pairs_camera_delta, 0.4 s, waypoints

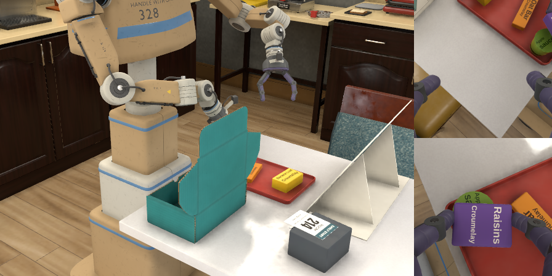R 100 5 1729, 52 63 57, 44 38 -81, 56, tips 0 -37 146, 0 36 146. L 250 -144 1816, 5 98 -20, -99 3 -10, 93, tips 0 55 146, 0 -54 147. Base. Camera 816, 2 -91 -42

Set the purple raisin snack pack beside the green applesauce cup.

R: position x=+11 y=+6 z=+26 rotation rx=-0.1 ry=+0.1 rz=+0.0 grip=-15 thumb thumb_x=+0 thumb_y=+10 thumb_z=-1 index index_x=+0 index_y=-15 index_z=-2 | L: position x=+0 y=+0 z=+1 rotation rx=+0.1 ry=+0.0 rz=+0.0 grip=-1 thumb thumb_x=+0 thumb_y=-1 thumb_z=+0 index index_x=+0 index_y=+0 index_z=+0 | base forward=+0 left=+0 turn_left=+0.0
